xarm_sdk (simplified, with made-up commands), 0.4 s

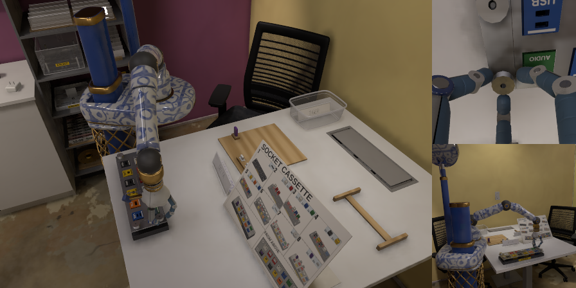R 207 -584 66, 0 -1 -100, 15 99 -1, 33, tips 0 -23 146, 21 13 147, -22 12 147. Base. Camera 489 -1253 962, -10 76 -64, 99 11 -2
arm.set_servo_cartesian([206.8, -583.8, 66.0, -179.6, -0.1, 171.1])
arm.set_gripper_position(198)
arm.move_thumb(0.0, -23.0, 145.8)
arm.move_index(21.4, 12.9, 146.7)
arm.move_middle(-22.3, 12.5, 146.9)
base.move(0.0, 0.0, 0.0)

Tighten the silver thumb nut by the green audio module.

arm.set_servo_cartesian([207.0, -584.1, 66.1, -179.6, -0.1, 170.9])
arm.set_gripper_position(148)
arm.move_thumb(0.0, -19.7, 146.7)
arm.move_index(17.4, 9.9, 146.7)
arm.move_middle(-17.3, 9.4, 146.9)
